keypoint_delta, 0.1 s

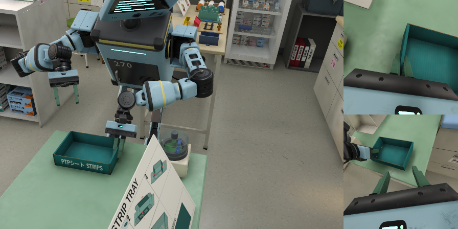R -371 672 1053, 26 66 -71, -94 0 -34, 60. L -158 798 895, -12 76 -63, -98 0 18, 6. Base. Camera 824, 3 56 83, 100 -6 0

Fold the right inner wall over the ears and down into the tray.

R500500500 L499499500467502507534502495 B500500500
